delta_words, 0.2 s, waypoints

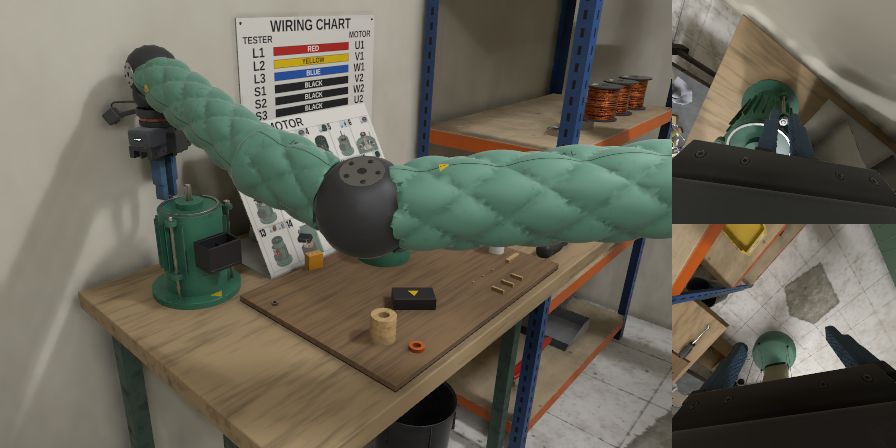R 900 163 1300, 0 100 0, 96 0 29, 110. L -305 323 941, 0 100 0, 36 0 93, 15. Base. Camera 1296, 0 38 93, 100 0 0

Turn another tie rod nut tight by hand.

R right 0 tipaway 0 L near 1 cw 5 close 6 B500500500
